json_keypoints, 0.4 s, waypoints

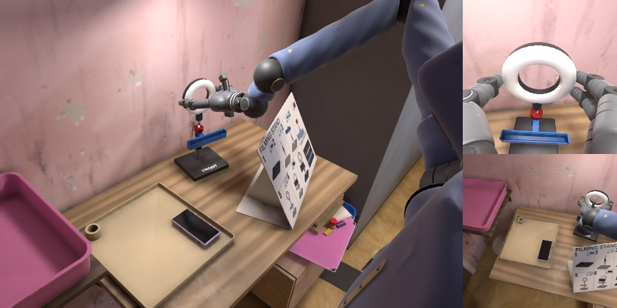R 862 -360 284, 92 -20 -34, -21 -98 1, 117, tips 0 -73 177, 15 66 178, -15 66 178. Base. Camera 120 462 851, 48 -66 -58, -77 -63 8
{"arm": {"points": [751.2, -336.5, 324.5, 875.8, -293.4, 283.5, 847.4, -427.1, 284.4], "thumb": [0.0, -73.2, 176.7], "index": [15.2, 66.1, 177.9], "middle": [-15.2, 65.9, 178.1]}, "base": [0.0, 0.0, 0.000]}

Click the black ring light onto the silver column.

{"arm": {"points": [750.2, -337.2, 310.4, 873.6, -301.2, 270.4, 848.3, -420.6, 271.0], "thumb": [0.0, -32.5, 175.7], "index": [15.2, 35.1, 176.9], "middle": [-15.2, 34.9, 177.1]}}
